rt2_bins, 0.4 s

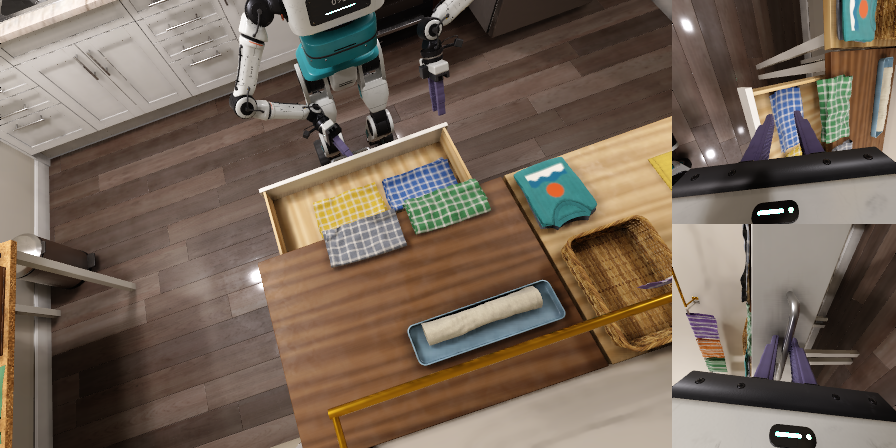R 413 -97 713, 93 33 -19, -19 -3 -98, 21. L 452 230 900, 54 -1 -84, 84 -1 54, 38. Base. Camera 1152 -217 1976, -37 -2 -93, 30 94 -14

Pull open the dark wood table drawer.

0 128 128 128 128 128 128 172 128 128 128 128 128 128 180 128 128 128
